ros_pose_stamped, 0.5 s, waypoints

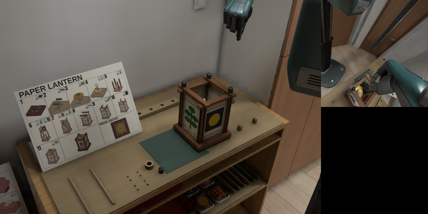R 310 -233 451, 0 0 -100, 7 100 0, 0, tips 14 40 124, 18 51 125, 7 44 68, -10 41 61, -21 40 54. Base. Camera 50 780 881, 39 -71 -58, -88 -48 0
pose: {position: {x: 0.3102, y: -0.2332, z: 0.4514}, orientation: {x: -0.036, y: -0.999, z: 0.002, w: 0.001}}
gripper: {position: 0.0000}
thumb: {thumb_x: 0.0137, thumb_y: 0.0403, thumb_z: 0.1237}
index: {index_x: 0.0176, index_y: 0.0513, index_z: 0.1254}
middle: {middle_x: 0.0065, middle_y: 0.0441, middle_z: 0.0681}
ring: {ring_x: -0.0097, ring_y: 0.0414, ring_z: 0.0605}
little: {little_x: -0.0210, little_y: 0.0403, little_z: 0.0544}
base: {forward: 0.0000, left: 0.0000, turn_left: 0.000}

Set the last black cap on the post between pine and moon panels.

pose: {position: {x: 0.3623, y: -0.1157, z: 0.3030}, orientation: {x: 0.123, y: -0.992, z: -0.001, w: -0.001}}
gripper: {position: 0.0228}
thumb: {thumb_x: 0.0139, thumb_y: 0.0206, thumb_z: 0.1236}
index: {index_x: 0.0150, index_y: 0.0722, index_z: 0.1252}
middle: {middle_x: 0.0065, middle_y: 0.0440, middle_z: 0.0736}
ring: {ring_x: -0.0096, ring_y: 0.0397, ring_z: 0.0660}
little: {little_x: -0.0211, little_y: 0.0392, little_z: 0.0587}
